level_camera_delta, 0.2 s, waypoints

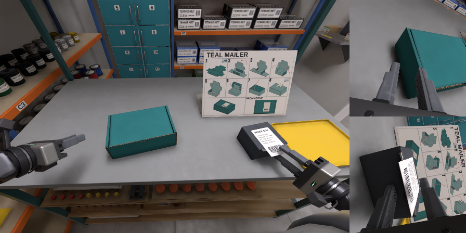R 360 423 250, -43 14 89, -4 -99 14, 35. L -310 362 266, 29 50 81, 94 -29 -15, 25. Base. Head -15 45. Camera 500, 0 71 71, 100 0 0

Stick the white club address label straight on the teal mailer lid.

R500500500500500500465 L501496504494498497515 B500500500
